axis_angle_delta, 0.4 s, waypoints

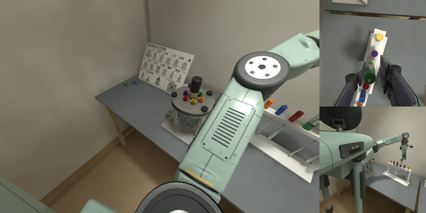R 685 -426 1089, -5 -18 -98, -97 24 1, 28. Base. Head 22 45. Camera 232 30 1351, 66 26 -70, 37 -93 0

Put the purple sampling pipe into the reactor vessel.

position: -0.7 -0.1 -2.6; rotation: 0.92 -0.29 -0.27 1.5
base: 0.0 0.0 0.0
